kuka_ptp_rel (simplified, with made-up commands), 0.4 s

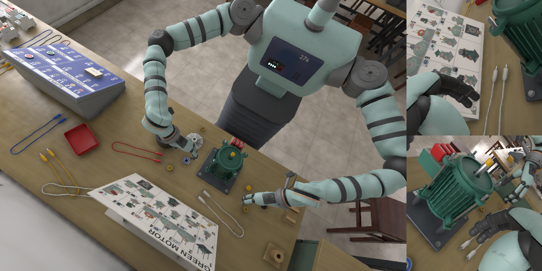R joints 64 52 -62 81 133 -78 -43, 501 -161 965, 1 0 -100, -11 99 0, 62, tips 13 2 104, 20 76 105, 5 76 105. L joints 66 60 -78 97 93 -41 7, 505 159 928, 1 1 -100, -58 82 0, 62, tips 13 -2 104, 20 -76 105, 6 -77 105. Torso joints 314. Base. Camera 748 -48 1659, -45 -11 -89, -51 85 15

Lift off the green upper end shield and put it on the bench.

R: PTP_REL {A1 2.71, A2 -2.15, A3 -1.01, A4 9.74, A5 2.75, A6 -5.91, A7 0.80}
R: GRIP(62.1)
L: PTP_REL {A1 5.70, A2 -1.40, A3 -0.30, A4 8.76, A5 -10.62, A6 -6.77, A7 25.16}
L: GRIP(62.2)
